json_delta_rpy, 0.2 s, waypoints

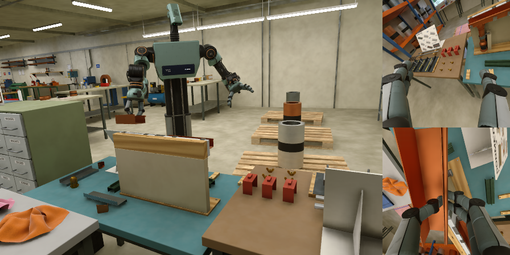R 642 -314 380, 21 -14 -97, -46 86 -22, 0, tips 0 -10 143, 12 4 144, -12 3 145. L 536 287 426, 91 -14 -39, -34 -79 -52, 126, tips 0 75 145, 12 -74 147, -12 -74 147. Base. Camera 1943 -263 614, -96 17 -23, 19 98 -6

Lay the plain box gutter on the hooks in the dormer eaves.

{"right": {"position": {"x": 17.5, "y": 37.3, "z": -20.0}, "rotation": {"roll": -0.3, "pitch": 4.9, "yaw": 12.8}, "thumb": {"thumb_x": 0.0, "thumb_y": 19.0, "thumb_z": -10.4}, "index": {"index_x": 0.0, "index_y": -14.4, "index_z": -7.5}, "middle": {"middle_x": 0.0, "middle_y": -15.8, "middle_z": -8.6}}, "left": {"position": {"x": -0.1, "y": -0.4, "z": -0.6}, "rotation": {"roll": 0.2, "pitch": -0.1, "yaw": 0.0}}, "base": {"forward": -0.2, "left": -0.1, "turn_left": 0.0}}
